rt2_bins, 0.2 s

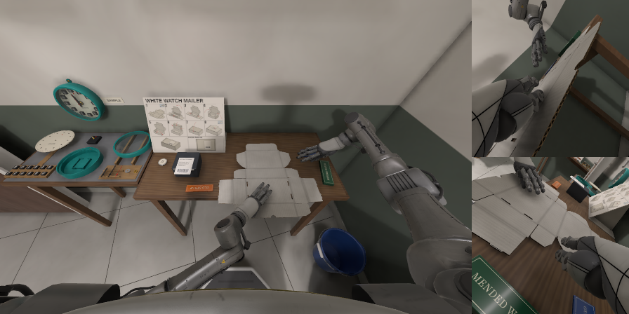R 657 -439 839, 0 1 -100, 1 100 1, 38, tips 30 105 101, 29 153 107, 5 166 110, -19 156 105. L 449 -85 762, 49 -14 -86, -59 67 -45, 35, tips 31 -108 96, 29 -155 105, 5 -165 110, -19 -157 105. Base. Head 0 49. Camera 132 -2 1478, 66 0 -75, 0 -100 0

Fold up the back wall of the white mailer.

0 128 128 128 128 128 128 164 128 128 128 128 126 130 128 128 128 128 128 128 131 128 126 128 110 128 158 128 128 129 128 128 128 128 128 128 128 128 128 128 128 128 128 128
